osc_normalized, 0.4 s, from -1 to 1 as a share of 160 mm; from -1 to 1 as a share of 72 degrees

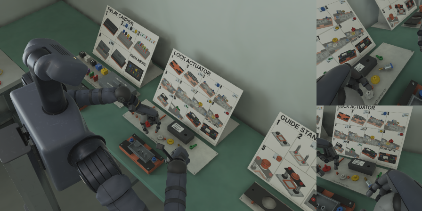R 418 -97 116, -13 55 -82, 97 25 1, 14, tips 15 26 124, 15 67 125, 6 43 74, -10 40 66, -21 39 60. L 449 83 91, -12 -35 -93, -94 33 0, 18, tips 15 -24 125, 15 -70 126, 6 -44 74, -10 -40 66, -22 -39 60. Camera -113 -804 1388, 38 56 -73, 82 -57 -1

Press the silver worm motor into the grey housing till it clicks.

[0.012, -0.074, 0.033, 0.012, 0.007, 0.040, 0.70, 0.000, 0.000, 0.000, 0.000, 0.000, 0.000, 0.000, 0.000, 0.000, 0.000, 0.000, 0.000, 0.000, 0.000, 0.000, 0.291, -0.477, -0.115, 0.109, -0.043, -0.068, 0.64, 0.000, 0.000, 0.000, 0.000, 0.000, 0.000, 0.000, 0.000, 0.000, 0.000, 0.000, 0.000, 0.000, 0.000, 0.000]
